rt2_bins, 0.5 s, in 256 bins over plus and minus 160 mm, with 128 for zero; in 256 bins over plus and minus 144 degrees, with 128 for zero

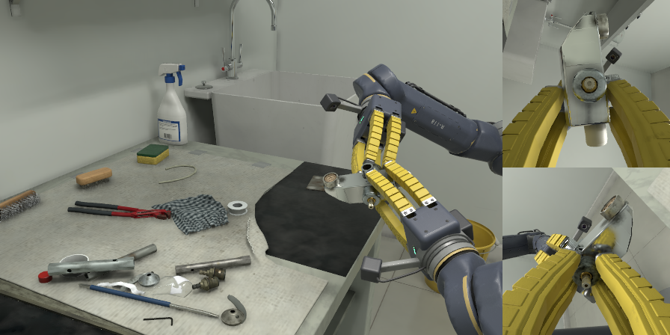R 416 -23 222, -17 92 -36, 38 -28 -88, 12. L 394 -2 212, 64 -74 21, 20 42 89, 38. Camera 311 674 493, 39 -85 -36, -91 -42 1

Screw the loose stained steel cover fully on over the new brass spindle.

0 128 128 128 104 172 96 249 128 128 128 128 128 128 190
